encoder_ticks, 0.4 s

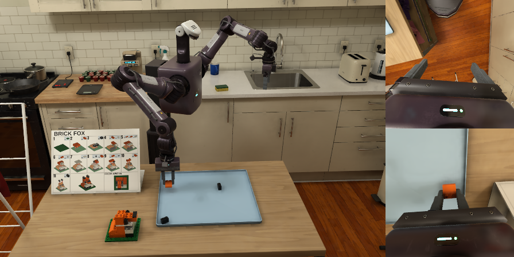R joints 48 133 -88 127 -49 5 -25, 145 -520 55, 0 0 -100, -94 -35 0, 30. L joints 147 15 -131 88 -74 55 150, 498 118 354, 0 0 -100, 0 100 0, 110. Torso joints 753. Base. Camera 674 -1755 993, -28 85 -44, 95 30 -2
2590,3562,1047,3488,1486,2105,1768,30,3726,2218,558,3044,1202,2677,3749,110,753,0,0,2048

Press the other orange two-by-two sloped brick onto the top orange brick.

2575,3611,1099,3374,1436,2233,1661,0,3725,2216,558,3043,1202,2677,3750,110,753,0,0,2048
